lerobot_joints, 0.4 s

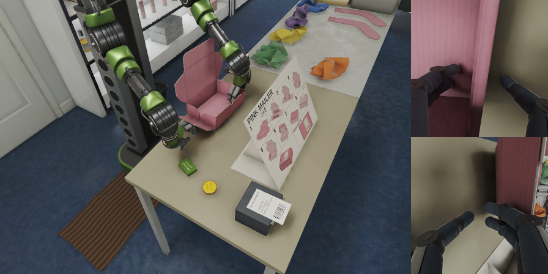R joints 20 8 65 7 -79 -112, 451 -240 821, -4 75 -66, 3 66 75, 15, tips 0 -16 146, 12 16 147, -12 15 146. L joints -22 22 42 -33 -87 -65, 478 109 781, -16 -2 -99, 4 100 -3, 62, tips 0 38 145, 12 -36 146, -12 -46 145. Torso joints 783. Base. Camera 935 -807 1597, -40 56 -73, 84 54 -5
{"right_j1.pos": 20.1, "right_j2.pos": 7.9, "right_j3.pos": 65.0, "right_j4.pos": 7.3, "right_j5.pos": -78.6, "right_j6.pos": -111.9, "right_grip.pos": 12, "right_thumb_x.pos": 0.0, "right_thumb_y.pos": -16.4, "right_thumb_z.pos": 145.6, "right_index_x.pos": 11.5, "right_index_y.pos": 15.9, "right_index_z.pos": 146.6, "right_middle_x.pos": -11.5, "right_middle_y.pos": 14.9, "right_middle_z.pos": 146.4, "left_j1.pos": -22.3, "left_j2.pos": 21.6, "left_j3.pos": 42.1, "left_j4.pos": -32.8, "left_j5.pos": -86.6, "left_j6.pos": -64.8, "left_grip.pos": 49, "left_thumb_x.pos": 0.0, "left_thumb_y.pos": 38.3, "left_thumb_z.pos": 145.1, "left_index_x.pos": 11.5, "left_index_y.pos": -36.0, "left_index_z.pos": 146.5, "left_middle_x.pos": -11.5, "left_middle_y.pos": -46.1, "left_middle_z.pos": 144.7, "t1.pos": 783.3, "forward.pos": 0.0, "left.pos": 0.0, "turn_left.pos": 0.0}

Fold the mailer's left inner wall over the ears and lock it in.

{"right_j1.pos": 19.5, "right_j2.pos": 8.0, "right_j3.pos": 65.9, "right_j4.pos": 6.5, "right_j5.pos": -79.8, "right_j6.pos": -111.6, "right_grip.pos": 12, "right_thumb_x.pos": 0.0, "right_thumb_y.pos": -16.2, "right_thumb_z.pos": 144.9, "right_index_x.pos": 11.5, "right_index_y.pos": 16.0, "right_index_z.pos": 146.3, "right_middle_x.pos": -11.5, "right_middle_y.pos": 15.5, "right_middle_z.pos": 146.6, "left_j1.pos": -22.2, "left_j2.pos": 23.0, "left_j3.pos": 38.4, "left_j4.pos": -32.9, "left_j5.pos": -84.9, "left_j6.pos": -63.7, "left_grip.pos": 36, "left_thumb_x.pos": 0.0, "left_thumb_y.pos": 37.0, "left_thumb_z.pos": 145.2, "left_index_x.pos": 11.5, "left_index_y.pos": -36.2, "left_index_z.pos": 146.4, "left_middle_x.pos": -11.5, "left_middle_y.pos": -32.4, "left_middle_z.pos": 147.3, "t1.pos": 782.9, "forward.pos": 0.1, "left.pos": 0.0, "turn_left.pos": 0.0}
